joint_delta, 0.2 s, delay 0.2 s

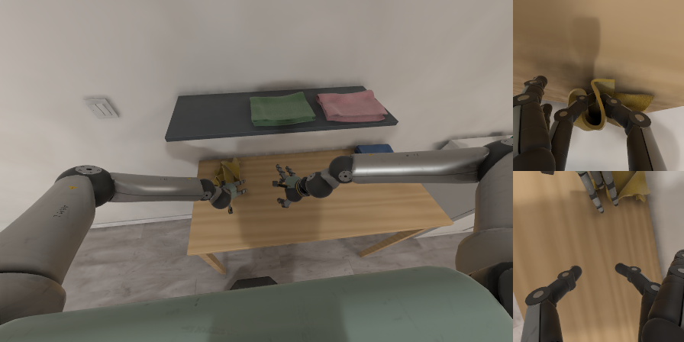R joints 81 56 -112 126 -35 -34 146, 485 -146 152, 44 31 -84, 90 -17 41, 49, tips 0 -34 145, 23 103 129, 0 33 147, -23 103 129. L joints 70 24 -118 91 -23 -53 51, 602 81 31, 66 -4 -75, -4 100 -9, 0, tips 0 8 145, 23 -79 144, 0 -7 149, -23 -79 145. Torso joints 826. Base. Head -6 52. Camera 131 -9 766, 61 -6 -79, -10 -99 0

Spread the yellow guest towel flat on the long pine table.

R475551497506580545437526t500488500i500500500m500513500r500500500 L514564600594340541622500t500474485i500502501m500542469r500502501 T499 B500500500 E500499
